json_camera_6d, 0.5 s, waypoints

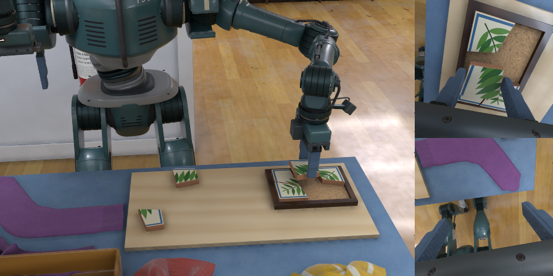R -398 -110 1028, 1 84 55, -99 10 -14, 110. L 227 59 1130, 1 84 54, 11 54 -83, 54. Base. Camera 738, -1 -84 -55
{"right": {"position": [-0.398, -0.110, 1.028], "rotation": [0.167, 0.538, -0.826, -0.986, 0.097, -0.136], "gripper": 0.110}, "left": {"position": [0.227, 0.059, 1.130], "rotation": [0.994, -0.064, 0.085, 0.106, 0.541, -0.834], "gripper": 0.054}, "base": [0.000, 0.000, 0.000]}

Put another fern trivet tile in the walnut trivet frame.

{"right": {"position": [-0.398, -0.110, 1.028], "rotation": [0.167, 0.538, -0.826, -0.986, 0.097, -0.136], "gripper": 0.110}, "left": {"position": [0.237, 0.064, 1.139], "rotation": [0.978, -0.119, 0.172, 0.209, 0.531, -0.821], "gripper": 0.042}, "base": [0.000, 0.000, 0.000]}
